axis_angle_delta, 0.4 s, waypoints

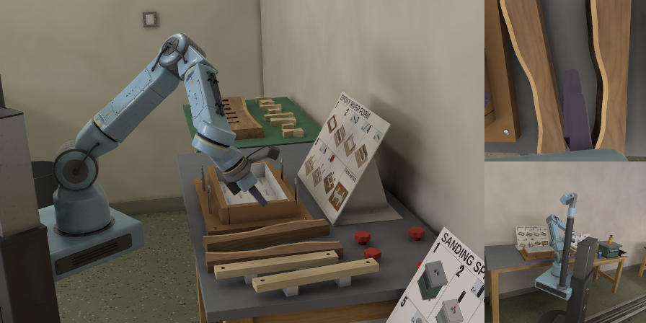R 265 -498 136, 48 -25 -84, -45 -89 0, 72. Base. Camera -710 -1527 693, 63 71 -31, 73 -68 -5

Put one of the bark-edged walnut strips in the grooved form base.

position: 2.8 0.7 -4.1; rotation: -0.66 0.22 -0.72 0.1; gripper: 5.9
base: 0.0 0.0 0.0
